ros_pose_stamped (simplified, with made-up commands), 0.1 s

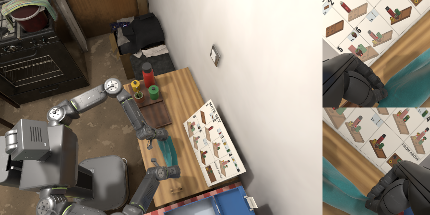R 614 -102 94, 1 0 -100, 99 13 1, 0, tips 13 26 104, 17 37 104, 3 36 105, -10 38 102, -23 40 92. L 586 93 94, 1 1 -100, -99 -13 -1, 0, tips 16 -30 104, 16 -42 105, 7 -41 106, -10 -38 102, -24 -40 92. Base. Camera 564 -289 1300, 3 44 -90, 99 -14 -4
right_pose: {position: {x: 0.6143, y: -0.1020, z: 0.0944}, orientation: {x: 0.658, y: 0.753, z: 0.004, w: 0.005}}
right_gripper: {position: 0.0000}
right_thumb: {thumb_x: 0.0125, thumb_y: 0.0258, thumb_z: 0.1036}
right_index: {index_x: 0.0166, index_y: 0.0371, index_z: 0.1037}
right_middle: {middle_x: 0.0028, middle_y: 0.0360, middle_z: 0.1048}
right_ring: {ring_x: -0.0103, ring_y: 0.0384, ring_z: 0.1025}
right_little: {little_x: -0.0227, little_y: 0.0396, little_z: 0.0921}
left_pose: {position: {x: 0.5856, y: 0.0930, z: 0.0945}, orientation: {x: -0.752, y: 0.659, z: -0.002, w: 0.006}}
left_gripper: {position: 0.0000}
left_thumb: {thumb_x: 0.0157, thumb_y: -0.0299, thumb_z: 0.1037}
left_index: {index_x: 0.0163, index_y: -0.0418, index_z: 0.1045}
left_middle: {middle_x: 0.0066, middle_y: -0.0410, middle_z: 0.1064}
left_ring: {ring_x: -0.0105, ring_y: -0.0383, ring_z: 0.1021}
left_little: {little_x: -0.0236, little_y: -0.0402, little_z: 0.0918}
base: {forward: 0.0000, left: 0.0000, turn_left: 0.000}

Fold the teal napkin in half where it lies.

right_pose: {position: {x: 0.5829, y: -0.1052, z: 0.0687}, orientation: {x: 0.658, y: 0.753, z: 0.003, w: 0.003}}
right_thumb: {thumb_x: 0.0147, thumb_y: 0.0459, thumb_z: 0.0963}
right_index: {index_x: 0.0162, index_y: 0.0270, index_z: 0.0988}
right_middle: {middle_x: 0.0041, middle_y: 0.0321, middle_z: 0.1022}
right_ring: {ring_x: -0.0103, ring_y: 0.0392, ring_z: 0.1025}
right_little: {little_x: -0.0226, little_y: 0.0396, little_z: 0.0921}
left_pose: {position: {x: 0.5537, y: 0.0898, z: 0.0689}, orientation: {x: -0.752, y: 0.659, z: 0.000, w: 0.005}}
left_thumb: {thumb_x: 0.0151, thumb_y: -0.0487, thumb_z: 0.0959}
left_index: {index_x: 0.0170, index_y: -0.0335, index_z: 0.1007}
left_middle: {middle_x: 0.0041, middle_y: -0.0323, middle_z: 0.1015}
left_ring: {ring_x: -0.0105, ring_y: -0.0387, ring_z: 0.1021}
left_little: {little_x: -0.0232, little_y: -0.0405, little_z: 0.0918}
